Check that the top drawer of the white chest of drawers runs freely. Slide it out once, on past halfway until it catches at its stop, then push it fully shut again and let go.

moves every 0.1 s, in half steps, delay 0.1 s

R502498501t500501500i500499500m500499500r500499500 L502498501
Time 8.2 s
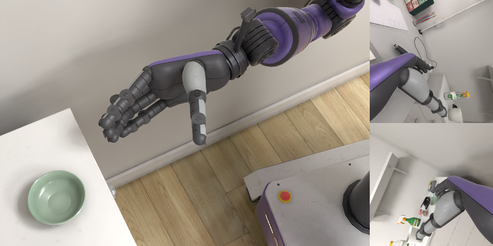C560 R492729374473491404406522524168t526482716i537682718m507683719r478684713l451681680e621789510 L587745188411488545546463581168t526518716i537318718m507317719r478316713l451319680e727785284

R502500501502502501500t500509501i500491501m500491500r500491500l500494504
R502504501503504499500t500512501i500485501m500488500r500488500l500491505
R503512499504506500500t500515501i500487500m500488500r500488500l500494503
R502520496509510500500t500513500i500489500m500488500r500488500l501496502
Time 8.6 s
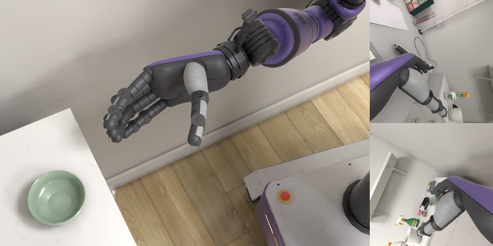C560 R491730374471492404406522526152t526493717i537669720m507672719r478673713l451674684e621789508 L587745188411488545546463581168t526518716i537318718m507317719r478316713l451319680e727785284

R500530496513516499500t500512500i500488500m500488500r500488500l501494503e515512446
R503538493518520499500t500512500i500488500m500488500r500488500e513510447
R503546493521524498500t500513500i500489500m500488500r500488500l500493503e506508452
R501548492521526498500t500511500i500488500m500488500r500488500l500492503e494504460
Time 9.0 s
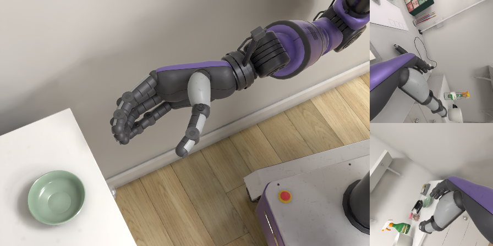C560 R490738374459504409411518541119t526510718i537653719m507657719r478657713l452667687e627791500 L587745188411488545546463581168t526518716i537318718m507317719r478316713l451319680e727785284

R502550490521524498500t500510500i500488500m500488500r500488500l500493503e478500471
R500550489522524499500t500509500i500488500m500488500r500488500l500491502e464498477
R500552489522524499500t500509500i500488500m500488500r500488500l500485501e449496482
R500552489522522499500t500509500i500488500m500488500r500488500l500486500e437494485
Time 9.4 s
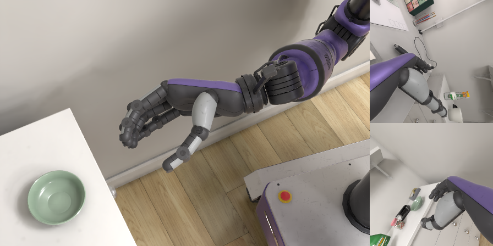C560 R489751373441519422422510562090t526523718i537637720m507640719r478641713l452654691e628792492 L587745188411488545546463581168t526518716i537318718m507317719r478316713l451319680e727785284

R499554488523522497500t500509500i500488500m500488500r500488500l500488500e427492483
R497554488521522496500t500509500i500488500m500488500r500488500l500487500e418486479
R495552487521522496500t500509500i500495500m500488500r500488500l500487500e414484473
R493554486524522495500t500510500i500495500m500495500r500495500l500488500e423484461
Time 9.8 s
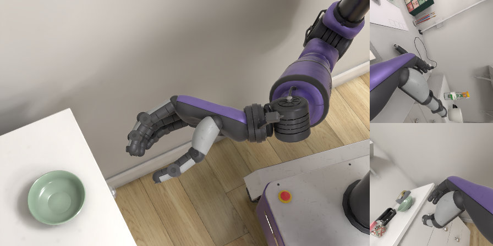C560 R488763372426530440436498577062t526535718i537621720m507624719r478624713l452634691e618791488 L587745188411488545546463581168t526518716i537318718m507317719r478316713l451319680e727785284

R491554485524522495500t500510500m500496500r500496500l500495500e450488440
R489552486524522495500t500501499i500496499l500493500e474492425
R489550484522522495500t500508498i500493499m500495499e483492420
R488546484522520495500t500501500i500499500m500499500
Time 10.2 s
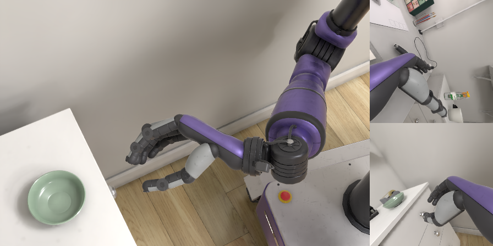C560 R485776371417540462452484587048t527543717i537617719m507618719r478619713l452624691e609789476 L587745188411488545546463581168t526518716i537318718m507317719r478316713l451319680e727785284

R489538484518518495500t500508499i500498499m500499499
R490528487513514495500t500499501i500503500m500501500e470482445
R493520490511510496500t500501500i500500501m500499500e458480466
R491512496506506496500t500504499i500498500m500498500e458484481
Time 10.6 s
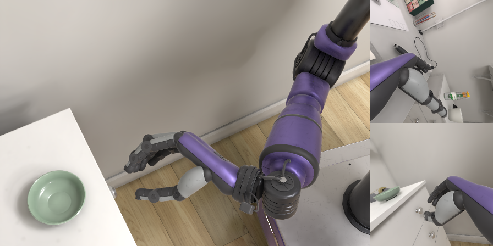C560 R482784369413545480465473590042t527548717i537616719m507617719r478618713l452622691e606787461 L587745188411488545546463581168t526518716i537318718m507317719r478316713l451319680e727785284

R496506498t500498501i500501501m500501501e472490490
R500500500502498496500i500503500
R502496501501498498500m500502500
hold
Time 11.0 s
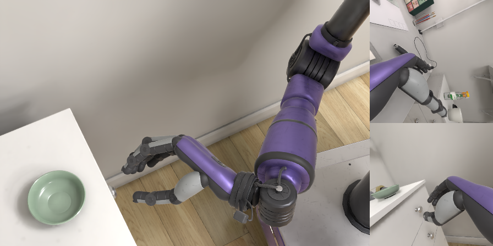C560 R481786368413546483467471590045t526546718i537617719m507617720r478618713l452622691e601785459 L587745188411488545546463581168t526518716i537318718m507317719r478316713l451319680e727785284

hold
hold
hold
hold
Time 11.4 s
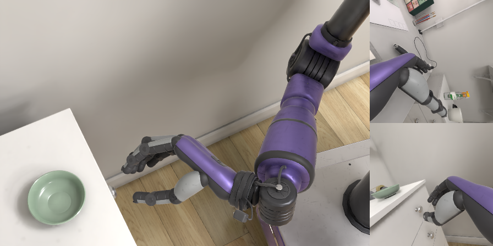C560 R481786368413546482466472590046t526546718i537618719m507618719r478618713l452622691e601785459 L587745188411488545546463581168t526518716i537318718m507317719r478316713l451319680e727785284

R504496502
hold
hold
hold
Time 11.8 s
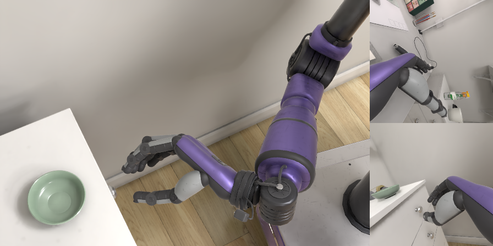C560 R482786368413547482466472590046t526546718i537618719m507618719r478618713l452622691e601785459 L587745188411488545546463581168t526518716i537318718m507317719r478316713l451319680e727785284

R493502497e479490493
R485504493e466486492
R475504493e467486485
R469504491e469486482
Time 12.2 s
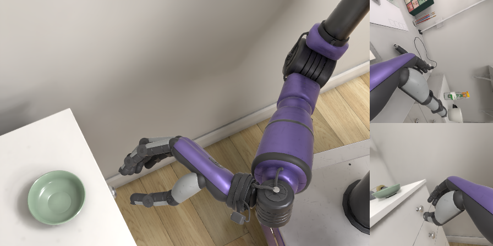C560 R479787367413546482467471590046t526546718i537618719m507618719r478618713l452622691e598784459 L587745188411488545546463581168t526518716i537318718m507317719r478316713l451319680e727785284

R466502487e460480482
R468502488e460478482
R474500490e464480486
R482500492e467482490
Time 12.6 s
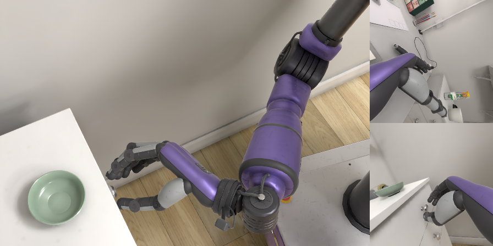C560 R471788364413546483467471590046t526546718i537618719m507618719r478618713l452622691e592781456 L587745188411488545546463581168t526518716i537318718m507317719r478316713l451319680e727785284

R487498494e476486489
R494498495
R499496497
hold
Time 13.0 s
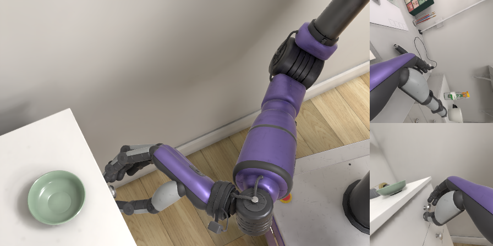C560 R469788363413546482467471590046t526546718i537618719m507618719r478618713l452622691e588778455 L587745188411488545546463581168t526518716i537318718m507317719r478316713l451319680e727785284

hold
Rt500506499i500497500m500496500r500496500l500496500
Rt500513499i500489500m500489500r500488500l500488500
R502498501t500512500i500489500m500489500r500488500l500488500
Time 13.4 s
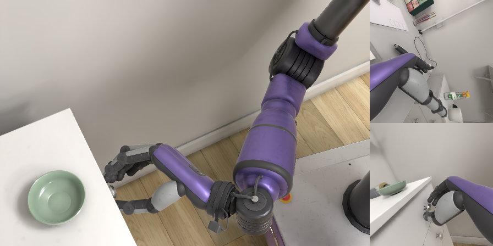C560 R469788363413547482466472590040t526549717i537615719m507615719r478615713l452619691e588778455 L587745188411488545546463581168t526518716i537318718m507317719r478316713l451319680e727785284

Rt500498500i500501500m500501500r500497500l500497500
Rt500503498i500502499m500504499r500502500
Rt501513496i500496498m500501499
Rt502523493i500489497m500496498
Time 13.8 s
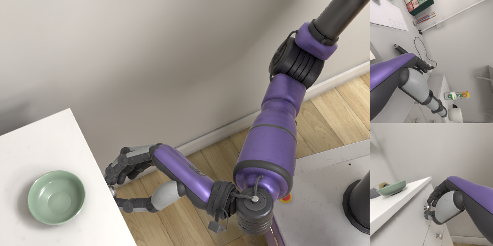C560 R469788363413547482466472590032t526553717i537611719m507612718r478609713l451613691e588779455 L587745188411488545546463581168t526518716i537318718m507317719r478316713l451319680e727785284

hold
Rt502522494i499489497m500495499r500497500l500497500
R506496507t502521494
R510496511i499488497
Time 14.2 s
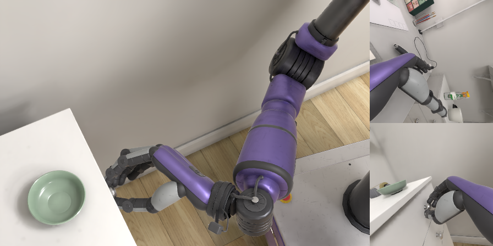C560 R469788362413547482466472590025t527557716i537610719m507607717r478608713l451611691e588778455 L587745188411488545546463581168t526518716i537318718m507317719r478316713l451319680e727785284

R523496517t502522494i499487497m500497500r500498500l500498500
R539496526t501523493
R557496534t501525492m500497499r500498500l500498500
R571498542i499487496m500497499r500498500l500498500e526518536
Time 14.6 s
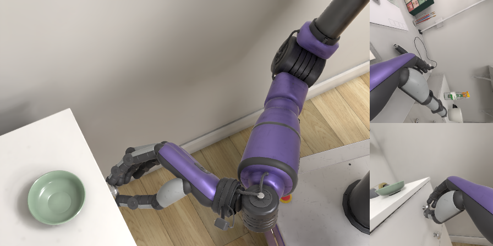C560 R473788365414547482466472589024t529556717i537608719m507604717r478605713l451609691e590780457 L586746188411487545546463581168t526518716i537318718m507317719r478316713l451319680e727785284

R580498547t501517495e529520543
R583498544i500497499r500498500l501498500e534520541
R591500547t498482507i501507503m500502503r500496500l501497500e541520540
R594500549t498486506i501505503m500501503r500495500l500495500e543518541
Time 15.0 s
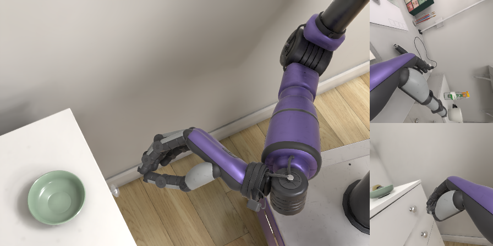C560 R491788375414547481465472589000t528577712i536599716m507601717r478603713l452606691e598785469 L587746188412487545546463581168t526518716i537318718m507317719r478316713l451319680e727785284

R595500551t498491505i501503503m500499502r500495500l500495500e545516542
R580502542t500501501i500497501m500495500r500494500l500495500e536512531
R540500522t500504500i500495500m500495500r500494500l500495500
Rt500505500i500494500m500495500l500495500
